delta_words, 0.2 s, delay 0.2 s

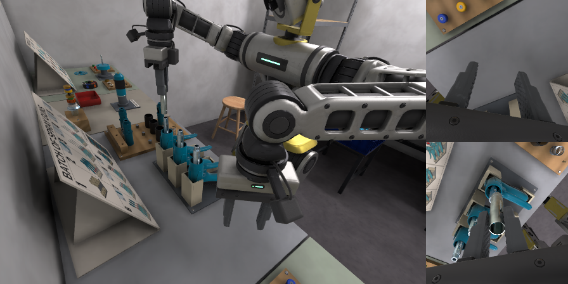R -128 227 599, 0 100 0, 14 0 99, 18. L 80 313 232, 0 100 0, -100 0 6, 48. Base. Camera 497, 5 56 83, 100 -8 0

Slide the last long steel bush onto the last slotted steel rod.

R right 6 down 10 near 10 tipaway 0 close 8 L right 0 B500500500
